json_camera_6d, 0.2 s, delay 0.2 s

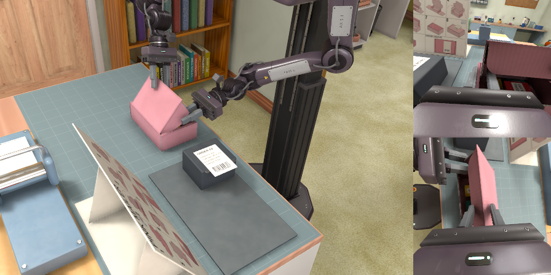R -153 -175 1323, 1 99 12, -79 8 -61, 36. L -77 -62 1273, -81 49 -32, -57 -55 61, 20. Base. Camera 1711, 4 -78 -63
{"right": {"position": [-0.153, -0.175, 1.323], "rotation": [0.612, 0.086, -0.786, -0.790, 0.082, -0.607], "gripper": 0.036}, "left": {"position": [-0.077, -0.062, 1.273], "rotation": [-0.123, -0.680, -0.723, -0.568, -0.549, 0.613], "gripper": 0.020}, "base": [0.000, 0.000, 0.000]}

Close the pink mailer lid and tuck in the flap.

{"right": {"position": [-0.147, -0.170, 1.334], "rotation": [0.652, 0.084, -0.753, -0.755, -0.007, -0.655], "gripper": 0.035}, "left": {"position": [-0.005, -0.082, 1.270], "rotation": [-0.125, -0.679, -0.723, -0.568, -0.549, 0.613], "gripper": 0.020}, "base": [0.000, 0.000, 0.000]}
